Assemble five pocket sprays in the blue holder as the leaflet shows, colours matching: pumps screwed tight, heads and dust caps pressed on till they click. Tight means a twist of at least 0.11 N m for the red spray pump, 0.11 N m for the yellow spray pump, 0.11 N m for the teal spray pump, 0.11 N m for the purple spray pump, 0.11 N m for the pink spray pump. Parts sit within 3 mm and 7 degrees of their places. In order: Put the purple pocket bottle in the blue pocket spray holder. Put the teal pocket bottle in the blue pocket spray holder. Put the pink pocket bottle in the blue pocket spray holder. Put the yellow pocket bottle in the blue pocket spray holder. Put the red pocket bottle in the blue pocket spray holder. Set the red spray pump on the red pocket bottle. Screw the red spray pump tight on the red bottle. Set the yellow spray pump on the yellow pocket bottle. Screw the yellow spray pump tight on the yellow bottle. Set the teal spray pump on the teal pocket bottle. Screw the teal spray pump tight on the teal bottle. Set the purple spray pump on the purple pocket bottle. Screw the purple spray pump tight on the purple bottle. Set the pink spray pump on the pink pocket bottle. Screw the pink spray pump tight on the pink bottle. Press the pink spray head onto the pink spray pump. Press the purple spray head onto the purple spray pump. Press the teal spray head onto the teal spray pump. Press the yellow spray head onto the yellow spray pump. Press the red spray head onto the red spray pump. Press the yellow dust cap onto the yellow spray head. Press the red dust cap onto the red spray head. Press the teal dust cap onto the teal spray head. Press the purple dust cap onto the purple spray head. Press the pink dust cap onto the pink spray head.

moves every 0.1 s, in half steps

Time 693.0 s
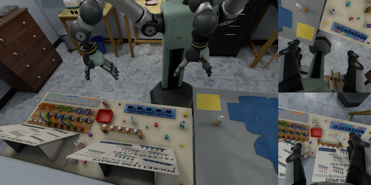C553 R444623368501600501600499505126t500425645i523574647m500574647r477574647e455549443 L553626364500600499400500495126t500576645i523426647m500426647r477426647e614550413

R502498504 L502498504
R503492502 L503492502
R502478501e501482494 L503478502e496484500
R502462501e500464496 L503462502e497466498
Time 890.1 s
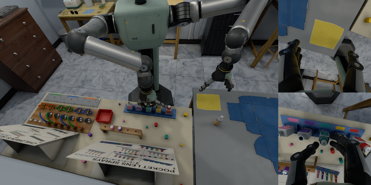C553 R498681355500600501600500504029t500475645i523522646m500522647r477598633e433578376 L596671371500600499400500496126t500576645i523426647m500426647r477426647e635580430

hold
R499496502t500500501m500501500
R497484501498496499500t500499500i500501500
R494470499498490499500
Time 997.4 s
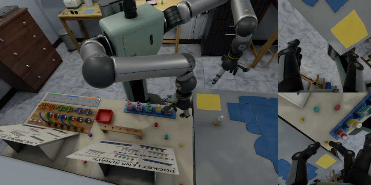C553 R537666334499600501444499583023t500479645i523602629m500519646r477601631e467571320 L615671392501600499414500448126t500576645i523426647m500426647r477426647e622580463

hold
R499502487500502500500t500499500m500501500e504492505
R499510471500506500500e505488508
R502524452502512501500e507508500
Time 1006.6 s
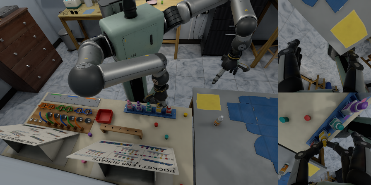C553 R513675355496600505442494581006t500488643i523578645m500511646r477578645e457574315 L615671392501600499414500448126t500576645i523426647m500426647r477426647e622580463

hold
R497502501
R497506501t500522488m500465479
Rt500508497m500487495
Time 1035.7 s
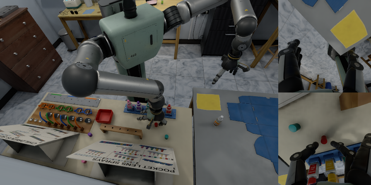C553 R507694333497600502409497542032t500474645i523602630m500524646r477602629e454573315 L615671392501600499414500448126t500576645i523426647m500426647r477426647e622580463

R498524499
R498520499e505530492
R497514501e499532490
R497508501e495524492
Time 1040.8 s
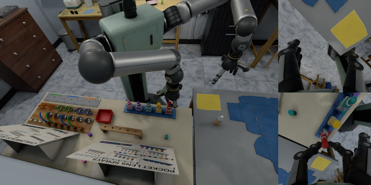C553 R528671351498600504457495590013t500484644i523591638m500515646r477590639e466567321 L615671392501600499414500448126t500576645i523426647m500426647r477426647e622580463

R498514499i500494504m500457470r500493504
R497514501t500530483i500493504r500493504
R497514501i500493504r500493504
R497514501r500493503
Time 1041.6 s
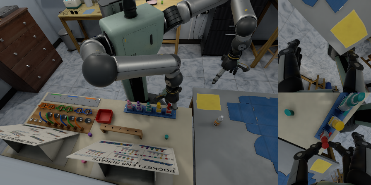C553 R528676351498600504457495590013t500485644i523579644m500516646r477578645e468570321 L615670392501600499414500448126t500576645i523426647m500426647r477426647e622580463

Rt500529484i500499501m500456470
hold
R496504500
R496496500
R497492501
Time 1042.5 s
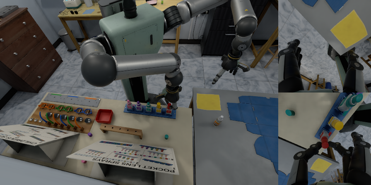C553 R528675351498600504457495590013t500485644i523578645m500515646r477578645e467570321 L615671392501600499414500448126t500576645i523426647m500426647r477426647e622580463

R497502501
R497506501t500523489m500465480
Rt500508497m500487495
Rt500499500m500500501
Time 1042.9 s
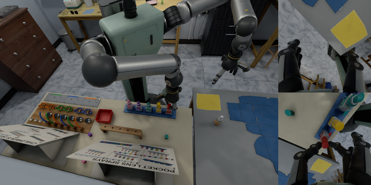C553 R528676351498600504457495590015t500484644i523578645m500516646r477578645e468570320 L615671392501600499414500448126t500576645i523426647m500426647r477426647e622580463

Rm500501500
hold
Rt500500499m500500499
Rt500497500i500502499m500502500r500502499
Rt500494500i500509495m500504500r500509496
Rt500492501i500514492m500505500r500513493
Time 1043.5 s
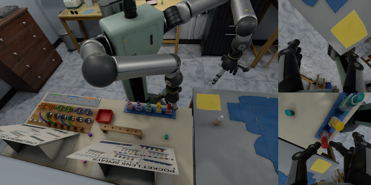C553 R528676351498600504457495590024t500479644i523582643m500521646r477583642e468570320 L615671392501600499414500448126t500576645i523426647m500426647r477426647e622580463

Rt500495501i500518489m500503500r500517490
Ri500515490r500515490
Ri500510492r500510492
Ri500506495r500506495
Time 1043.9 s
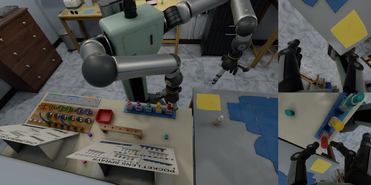C553 R528676351498600504457495590029t500476645i523599632m500523646r477599632e468570320 L615671392501600499414500448126t500576645i523426647m500426647r477426647e622580463

Rr500504497
Ri500502498
R499496502
R499486502
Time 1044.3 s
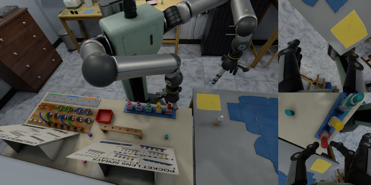C553 R528675351498600504457495590030t500476645i523600632m500523646r477602630e468570321 L615671392501600499414500448126t500576645i523426647m500426647r477426647e622580463

R497472501498500499500i500502498
R497458501494500499500i500503498r500501499
R496452502494500499500
R496460502i500503497
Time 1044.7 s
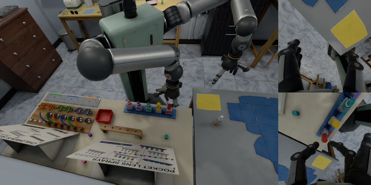C553 R528667351499600501457499590030t500476645i523601631m500523646r477601630e466565322 L615671392501600499414500448126t500576645i523426647m500426647r477426647e622580463

R497474501498500499500
R497488501r500502498
R497496501
hold
hold
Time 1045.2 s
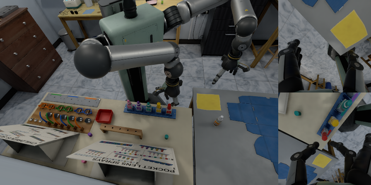C553 R528664351499600501457499590030t500476645i523602629m500523646r477601631e465563323 L615671392501600499414500448126t500576645i523426647m500426647r477426647e622580463

B498502496
B493506484
B486512467
B479518452
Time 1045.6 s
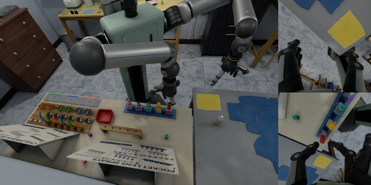C553 R523665352499600501463499593030t500476645i523602629m500523646r477601631e460563327 L613671388501600500411500454126t500576645i523426647m500426647r477426647e624580460

B474523440
B472526434
B472526433
B474524438
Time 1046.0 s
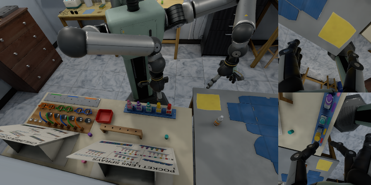C553 R510664362500600500482499598030t500476645i523602629m500523646r477601631e444563348 L605670379500600499404500473126t500576645i523426647m500426647r477426647e629580447

B478521446
B484515460
B490509476
hold
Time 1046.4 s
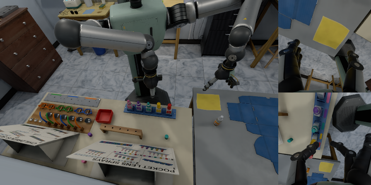C553 R504664367500600501492499600030t500476645i523602629m500523646r477601631e435563363 L600671374500600499401500483126t500576645i523426647m500426647r477426647e632579437

hold
hold
hold
hold
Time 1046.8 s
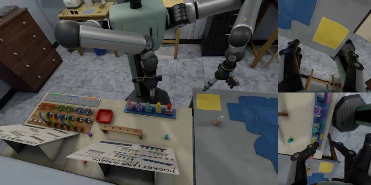C553 R504664367500600501492499600030t500476645i523602629m500523646r477601631e435563363 L600671374500600499402500483126t500576645i523426647m500426647r477426647e632580437

R502498489t500499500m500501500
R507498469
R516500440
R524500416
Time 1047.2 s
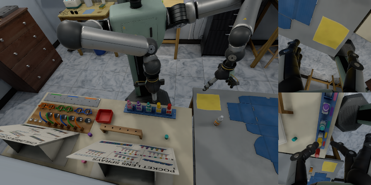C553 R507665357500600501492499600031t500475645i523602629m500523646r477601631e437564363 L600671374500600499402500483126t500576645i523426647m500426647r477426647e632580437

R528502406503498499500
R530504403
R530512403e559518499
R529520405
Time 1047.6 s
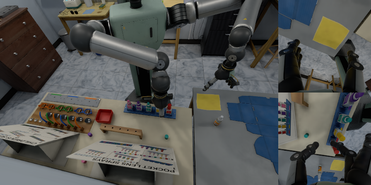C553 R514667336500600503491497600031t500475645i523602629m500523646r477601631e447568362 L601671374500600499402500483126t500576645i523426647m500426647r477426647e632580438

R528532406500498500500
R525548412
R521564426
R516576444
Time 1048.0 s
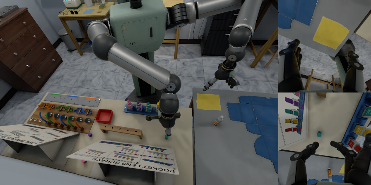C553 R520679318499600504490496599031t500475645i523602629m500523646r477601631e463579362 L601671374500600499402500483126t500576645i523426647m500426647r477426647e632580438

R508574468498500499500e542578498
R503564488
R499548497
R497528501
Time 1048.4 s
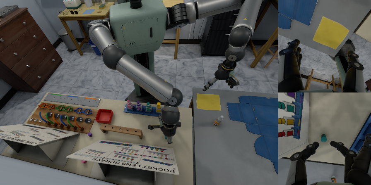C553 R521691314500600504490496599031t500475645i523602629m500524646r477601631e469591362 L600671374500600499402500483126t500576645i523426647m500426647r477426647e632580438

hold
R498502503
hold
hold
R496510502
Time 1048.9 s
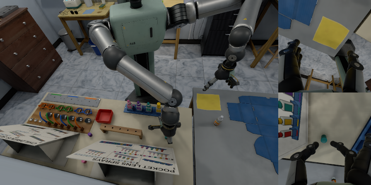C553 R521692314500600503490497599031t500475645i523602629m500524646r477601631e469592362 L600671374500600499402500483126t500576645i523426647m500426647r477426647e632580438

R496522502
R496524502
R496520502
R496514502e506526501
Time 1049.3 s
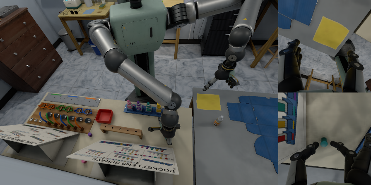C553 R521697314500600503490497599031t500475645i523602629m500524646r477601631e469596361 L601671374500600499402500483126t500576645i523426647m500426647r477426647e632580438

R496508502
hold
R498498503
Rt500502500m500499500r500502498
Rt500505500m500496500
Rt500505500
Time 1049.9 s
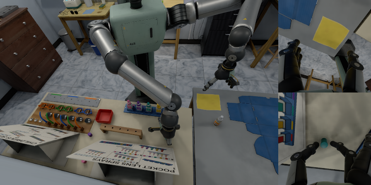C553 R521698314500600503490497599029t500476645i523602629m500522646r477601631e469598361 L600671374500600499402500483126t500576645i523426647m500426647r477426647e632580438

Rt500505500m500496500
Rt500505500m500496500
Rt500505500m500496500
Rt500505500m500496500
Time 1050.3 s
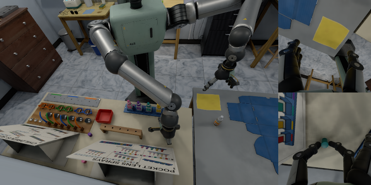C553 R521698314500600503490497599019t500482645i523602629m500518646r477600631e469598361 L600671374500600499402500483126t500576645i523426647m500426647r477426647e632580438

Rt500501500m500498500r500502498
Rt500502499i500497503m500496499r500500499
R498490503t500503499i500495504m500494498r500499501
R498480503i500494505r500499501
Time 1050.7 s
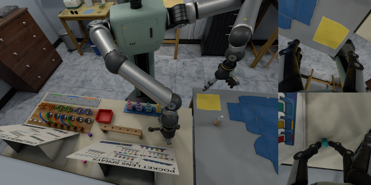C553 R521697314500600503490497599018t500482645i523600631m500518647r477598633e469597361 L600671374500600499402500483126t500576645i523426647m500426647r477426647e632580438

R496470502
R496468502i500496503r500499500
R496474502
R498486503
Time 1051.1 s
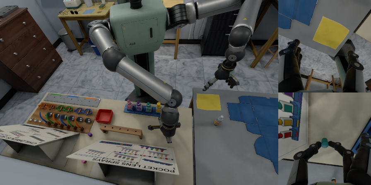C553 R521692314500600503490497599017t500482645i523595635m500517647r477596634e468594361 L600671374500600499402500483126t500576645i523426647m500426647r477426647e632580438

R497492501i500498501r500497503
hold
hold
Rt500504499r500501499
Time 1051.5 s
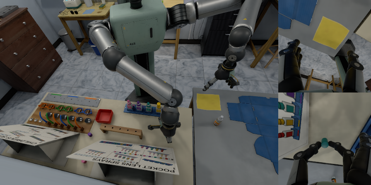C553 R521691314500600503490497599017t500482645i523593636m500517647r477594636e468593361 L601671374500600499402500483126t500576645i523426647m500426647r477426647e632580438

R498498503
hold
hold
R495498504
hold
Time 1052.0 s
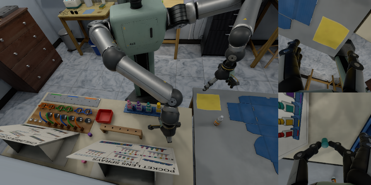C553 R521691314500600503490497599017t500483645i523593636m500517647r477593637e468593361 L601671374500600499402500483126t500576645i523426647m500426647r477426647e632580438

hold
hold
R498484503
R496468507500498500500
